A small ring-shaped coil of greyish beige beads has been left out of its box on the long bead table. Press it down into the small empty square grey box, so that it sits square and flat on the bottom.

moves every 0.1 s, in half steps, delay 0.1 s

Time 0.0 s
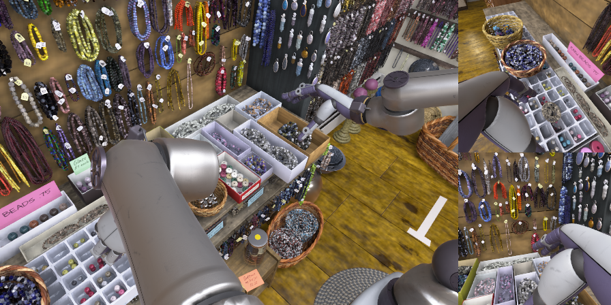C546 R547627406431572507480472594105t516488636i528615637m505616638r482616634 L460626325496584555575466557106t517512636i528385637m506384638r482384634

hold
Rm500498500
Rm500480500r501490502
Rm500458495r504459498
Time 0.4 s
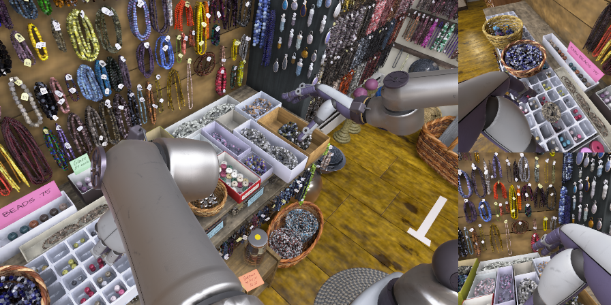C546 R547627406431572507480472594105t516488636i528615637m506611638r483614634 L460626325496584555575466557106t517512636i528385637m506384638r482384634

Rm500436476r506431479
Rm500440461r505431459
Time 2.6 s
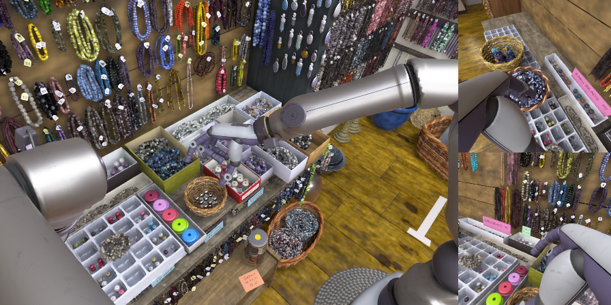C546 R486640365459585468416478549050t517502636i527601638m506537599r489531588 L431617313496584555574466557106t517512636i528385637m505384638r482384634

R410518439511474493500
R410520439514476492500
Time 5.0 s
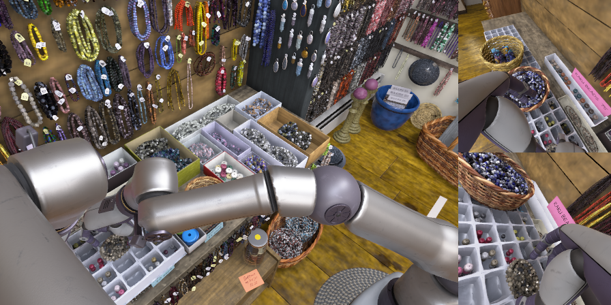C546 R441664335500600505400499506034t517512636i526588638m506537599r489531588 L431617313496584555574466557106t517512636i528385637m506384638r482384634

Ri500495500
Rt500504500i500495500
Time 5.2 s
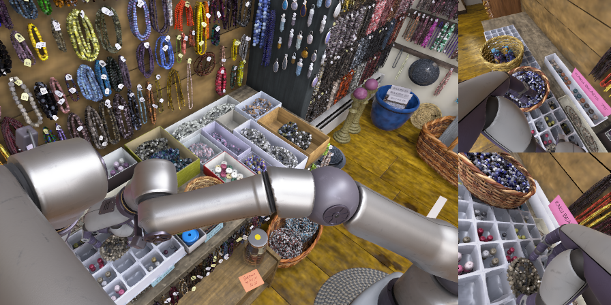C546 R441665335500600505400499506030t517515636i526586638m505537599r489531588 L431617313496584555574466557106t517512636i528385637m505384638r482384634

Ri500499500
Rt500502500i500498500m500499499r500500499
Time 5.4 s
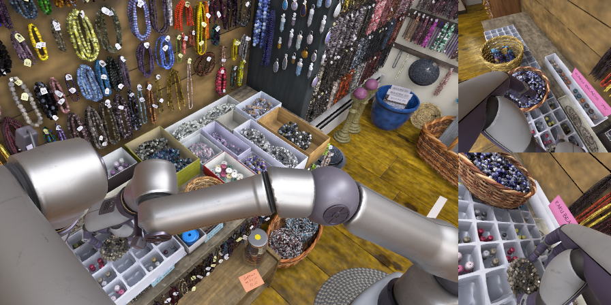C546 R441665335500600505400499506029t516515637i526585638m505537599r489531588 L431617313496584555574466557106t517512636i528385637m505384638r482384634

Rt501506500i500494500m500498495r500499495
Rt501505500
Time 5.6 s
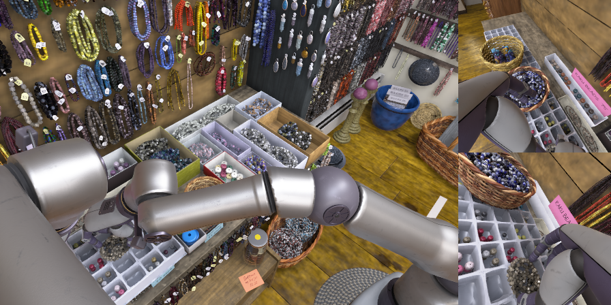C546 R441665335500600505400499506028t516516637i525584638m505536597r489530587 L431617313496584555574466557106t517512636i528385637m506384638r482384634

Rt501507500i500493499m500498495r500499495
Rt500508500i499492499m500498495r500499495
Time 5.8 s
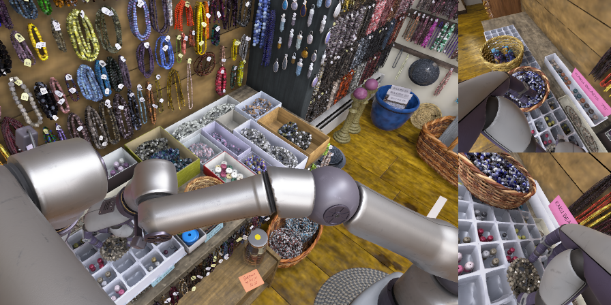C546 R441665335500600505400499506026t516516637i525583638m506534593r489530583 L431617313496584555574466557106t517512636i528385637m505384638r482384634

Rm500498495r500499495
Rt501508499m500498495r500499495
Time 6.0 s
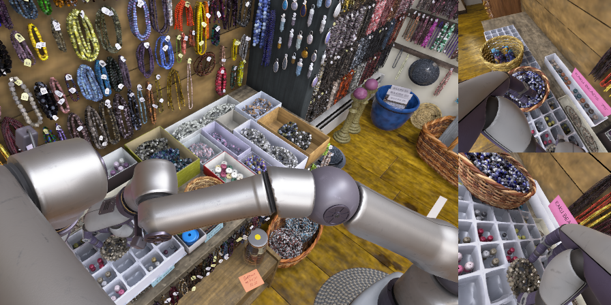C546 R441665335500600505400499506025t516516637i525583638m506533591r489529580 L431617313496584555574466557106t517512636i528385637m506384638r482384634

Rm500499495r500499495
Rm500499495r500499495
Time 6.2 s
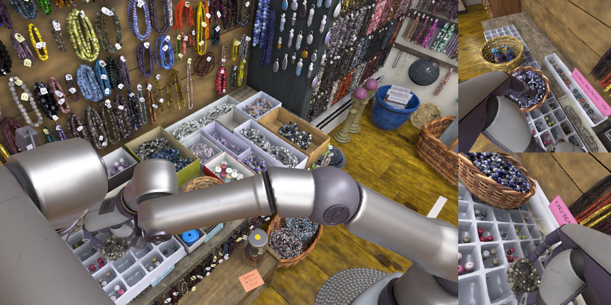C546 R441665335500600505400499506025t516517637i525583638m506532588r489529577 L431617313496584555574466557106t517512636i528385637m506384638r482384634

R499492502
R502476504501500503500m500500496r500500496
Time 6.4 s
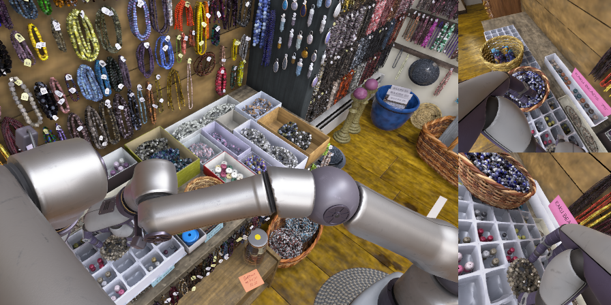C546 R441664335500600505400499506024t516517637i525583638m505532585r489528574 L431617313496584555574466557106t517512636i528385637m505384638r482384634

R512456516499500509500
R525436537497500512500
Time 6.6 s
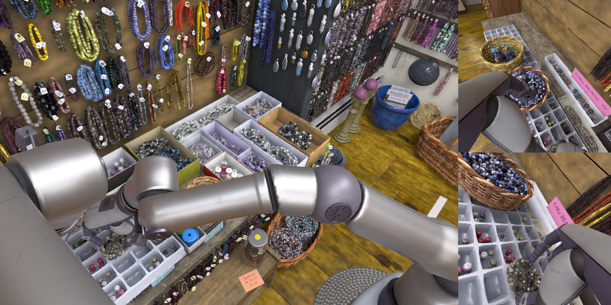C546 R441660336497600506400496505018t517521636i525579638m505532583r489528572 L431617313496584555574466557106t517512636i528385637m505384638r482384634

R539440564497500512500t500506500i499494499
R549454579500500512500t500504500i500495499
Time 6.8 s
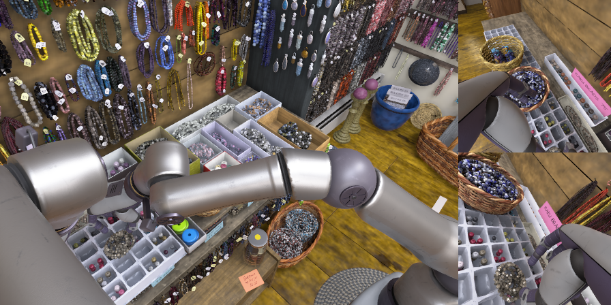C546 R445653342492600505401492506013t517524636i525576637m505532582r489528572 L431617313496584555574466557106t517512636i528385637m505384638r482384634

R542474568499500509500t500502501i500498501m500504516r500503516
R520490533t500502500i500499501
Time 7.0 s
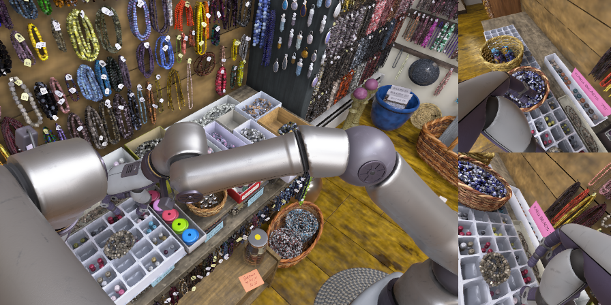C546 R450649350488599505401488506010t517526636i524573637m505533585r489528575 L431617313496584555575466557106t517512636i528385637m506384638r482384634

Rt500503500i500499501
Rt500504500i500496500r500501505
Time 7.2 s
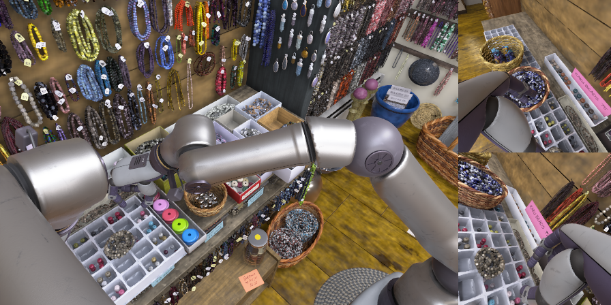C546 R451649351488599505401488506010t517528636i524572638m506536598r489531587 L431617313496584555574466557106t517512636i528385637m506384638r482384634

R500500500i500496500
Rt500504500i500496500
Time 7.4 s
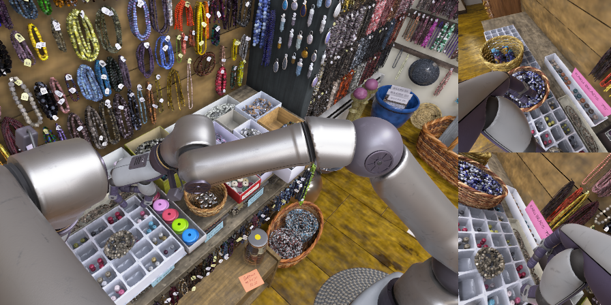C546 R451649351488599505401488506007t517530637i524570638m506536598r489531588 L431617313496584555574466557106t517512636i528385637m505384638r482384634

Rt499504500i499496500
Rt499504500i499496500
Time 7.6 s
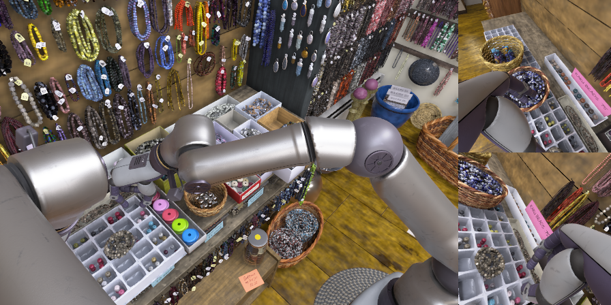C546 R451649351488599505401488506004t517532637i524568638m505536598r489531588 L431617313496584555574466557106t517512636i528385637m506384638r482384634

Rt500504500i500496500
Rt500504500i500495500
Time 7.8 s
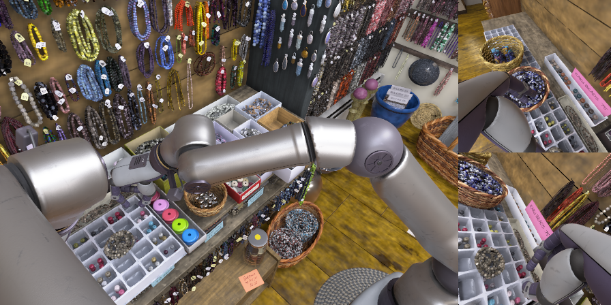C546 R451649351488599505401488506000t516534637i524565638m505536598r489531588 L431617313496584555574466557106t517512636i528385637m506384638r482384634

Rt500504500i500495500
Rt500504500i500495500
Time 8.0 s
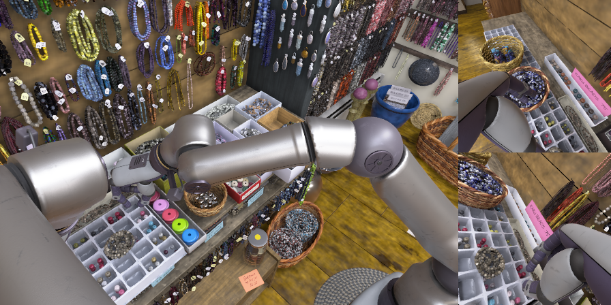C546 R451649351488599505401488506000t517536637i523562638m506536598r489531588 L431617313496584555574466557106t517512636i528385637m506384638r482384634

Rt500504500i500495500
Rt500504500i500495500
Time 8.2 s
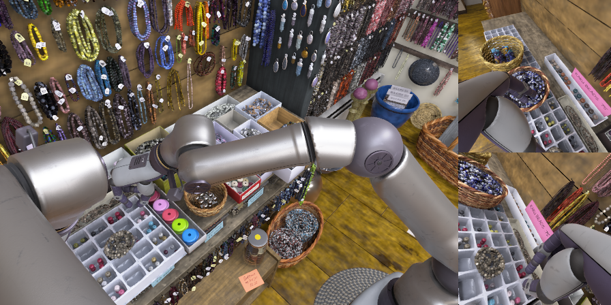C546 R451649351488599505401488506000t517538637i523559638m505537598r489531588 L431617313496584555574466557106t517512636i528385637m506384638r482384634

Rt500505500i500496500
R498502496t499497500i501510500
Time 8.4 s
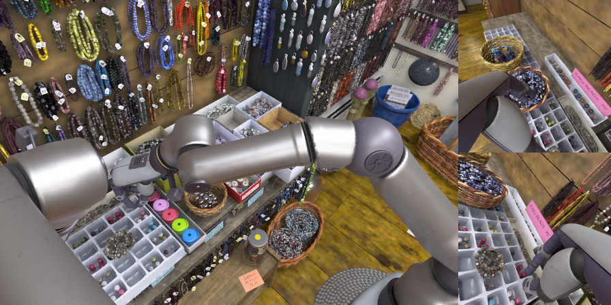C546 R451649351488599505401488506000t517539637i523557638m505537599r489531588 L431617313496584555574466557106t517512636i528385637m506384638r482384634

R492504486t499490500i501517500
R485506473501500498500t499485499i502521500
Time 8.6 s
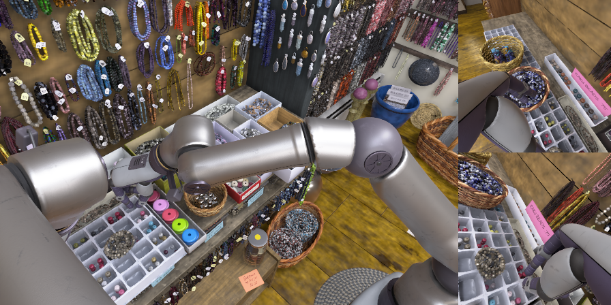C546 R450650350488599505401488506000t517536637i524565639m506537598r489531588 L431617313496584555574466557106t517512636i528385637m505384638r482384634

R482510464500500496500t500482500i502519500
R477516459500500496500t500482500i502518500
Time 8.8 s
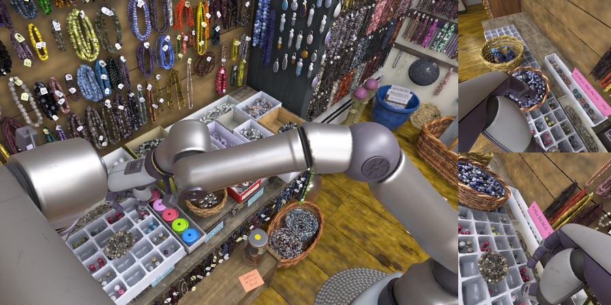C546 R448651346490599505401489506015t516525637i525578639m505536598r489531588 L431617313496584555574466557106t517512636i528385637m506384638r482384634

R477520459500500496500t500483500i502516500
R478526462501500494500
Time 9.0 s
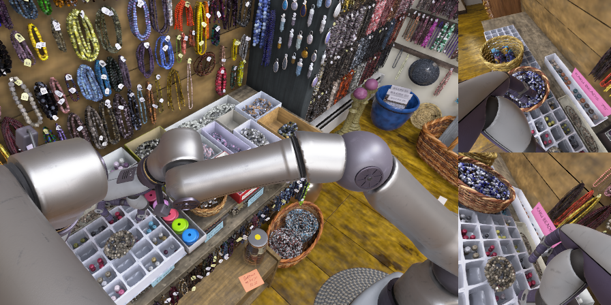C546 R445653342491600505401491506031t516514637i526588639m505536598r489531588 L431617313496584555574466557106t517512636i528385637m505384638r482384634

R481532468501500494500
R485536478500500493500
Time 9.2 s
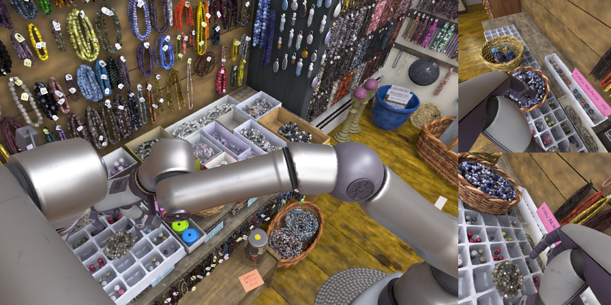C546 R443656338494600505400494506039t516509637i526593639m506536598r489531588 L431617313496584555574466557106t517512636i528385637m505384638r482384634

R491536488500500493500
R495532493501500494500
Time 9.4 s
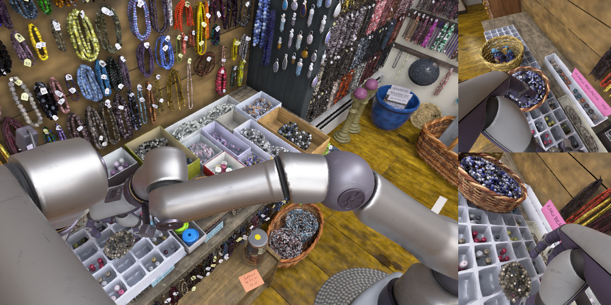C546 R442660337497600505400497506040t516508637i526593639m506536598r489531588 L431617313496584555574466557106t517512636i528385637m506384638r482384634

R498526496500500496500
R498520499
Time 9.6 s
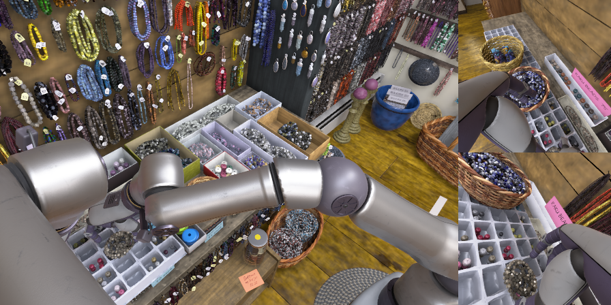C546 R442663336499600505400498506040t516508637i526593639m506536598r489531588 L431617313496584555574466557106t517512636i528385637m506384638r482384634

R499512502501500498500
R500506500
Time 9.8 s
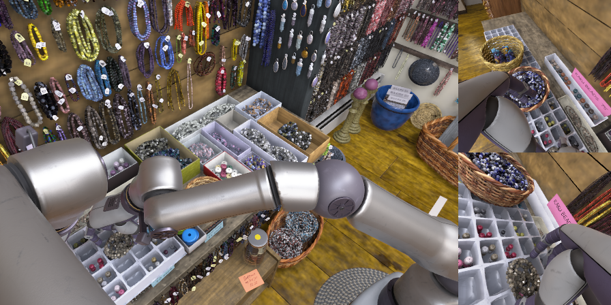C546 R442665336499600505400499506040t516508637i526593639m506536598r489531588 L431617313496584555574466557106t517512636i528385637m505384638r482384634

hold
hold
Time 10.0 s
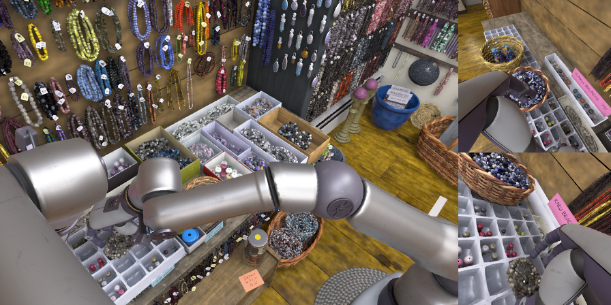C546 R442665336500600506400499506040t516508637i526593639m506536598r489531588 L431617313496584555574466557106t517512636i528385637m505384638r482384634

hold
R500500500500494500500t500506500i500496500
R501500498500488500500
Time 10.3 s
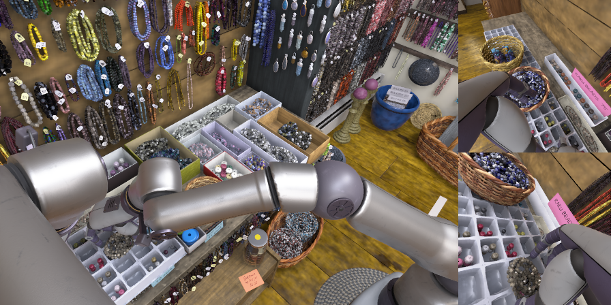C546 R442665336500600506400499505040t516508637i526593639m506536598r489531588 L431617313496584555574466557106t517512636i528385637m506384638r482384634

R500500500
Rt500504500i500496500
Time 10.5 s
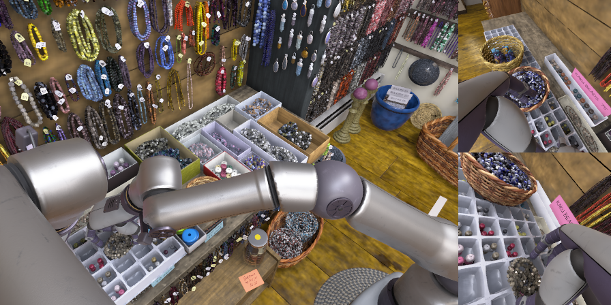C546 R442665336499600506400499500033t516514637i526590639m505536598r489531588 L431617313496584555574466557106t517512636i528385637m506384638r482384634

R500500500i499495500
Rt500503500
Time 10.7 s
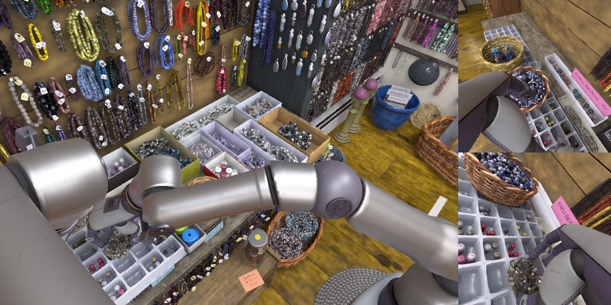C546 R442665336499600506400499500031t516515637i526588639m505536598r489531588 L431617313496584555574466557106t517512636i528385637m506384638r482384634

Rt500503500i499495500
Rt501500500i500498500
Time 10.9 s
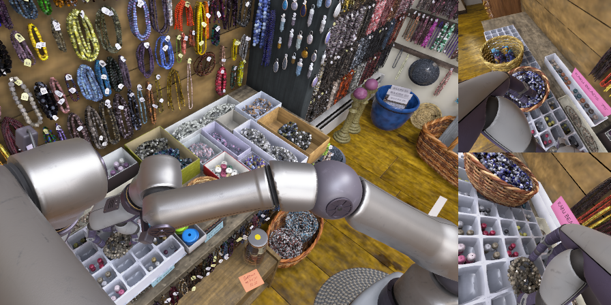C546 R442665336499600506400499500029t516516637i526586639m506536598r489531588 L431617313496584555574466557106t517512636i528385637m505384638r482384634

Rt501504500i500494499m500499498r500499497
Rt501506500i500493499m500498495r500498495
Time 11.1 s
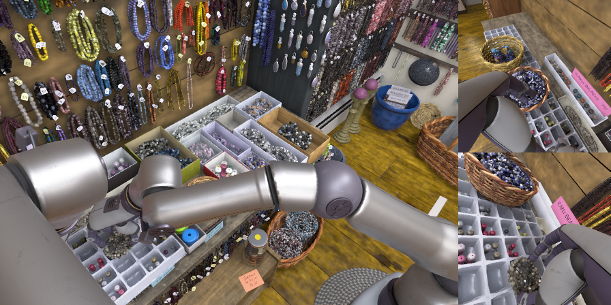C546 R442665336499600506400499500029t516515637i526585639m506536598r489531588 L431617313496584555574466557106t517512636i528385637m505384638r482384634

Rt500508499i499492499m500498495
Rt500508499m500498495r500499495
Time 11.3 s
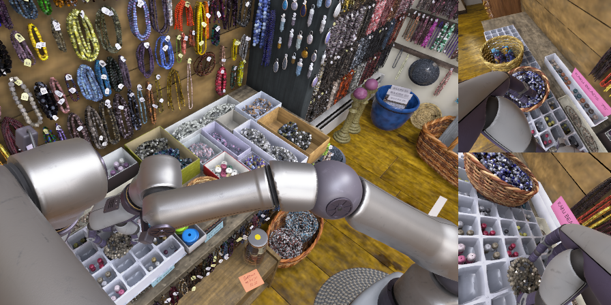C546 R442665336499600506400499500027t517516637i525584638m505535595r489530585 L431617313496584555574466557106t517512636i528385637m505384638r482384634

R500498500m500498495r500499495
R501486503499500502500m500498495r500499495
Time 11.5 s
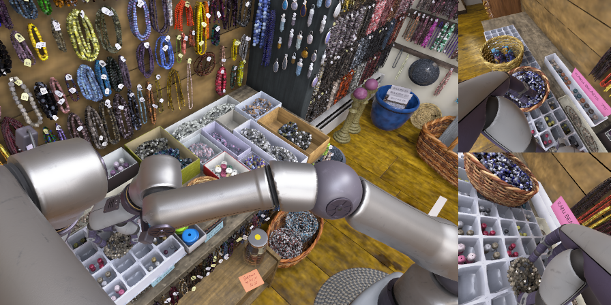C546 R442665336499600506400499500026t516516637i525584638m505534592r489529582 L431617313496584555574466557106t517512636i528385637m506384638r482384634

R505468507498500503500m500498495r500499495
R517448526498500508500m500499495r500499495
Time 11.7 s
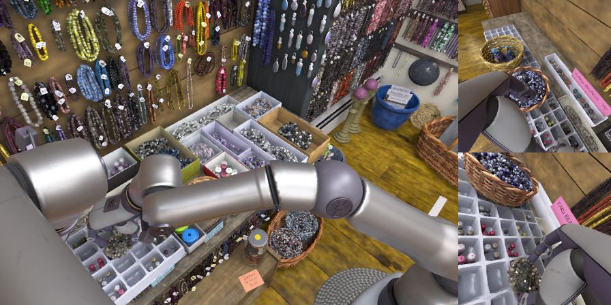C546 R442663336498600505400498500025t516516637i525584638m506533589r489528579 L431617313496584555574466557106t517512636i528385637m506384638r482384634

R529436547497500512500
R542442568499502513500m500500496r500500496
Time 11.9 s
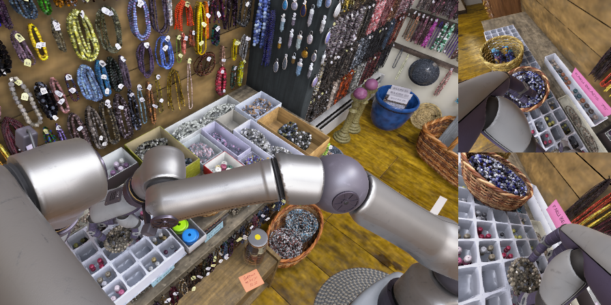C546 R445657340495600504400495500025t516516637i525584638m505532586r489528576 L431617313496584555574466557106t517512636i528385637m506384638r482384634

R550460582498502511500
R555474589498502511500
